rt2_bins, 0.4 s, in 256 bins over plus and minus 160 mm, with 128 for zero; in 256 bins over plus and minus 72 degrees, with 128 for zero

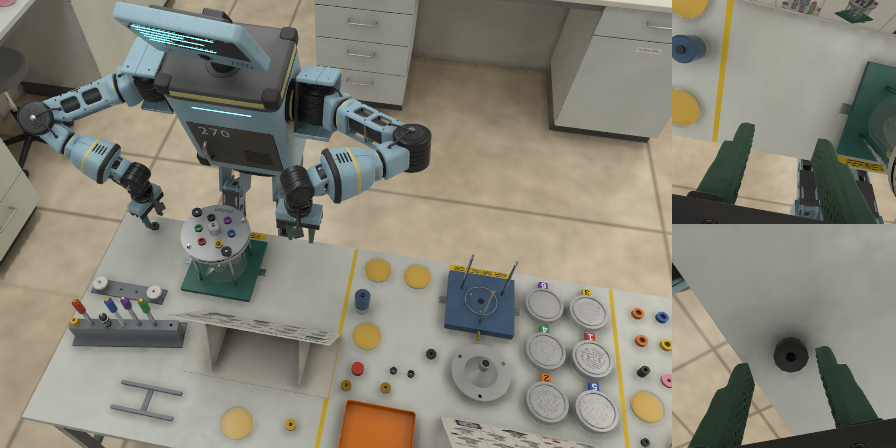R 244 -265 48, -1 0 -100, 97 -25 -1, 48. L 389 283 314, 1 0 -100, 0 -100 0, 45. Base. Camera 1203 547 1539, -58 -12 -81, -21 98 0

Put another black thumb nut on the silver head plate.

0 130 123 103 128 128 130 144 128 128 128 128 128 128 151 128 128 128
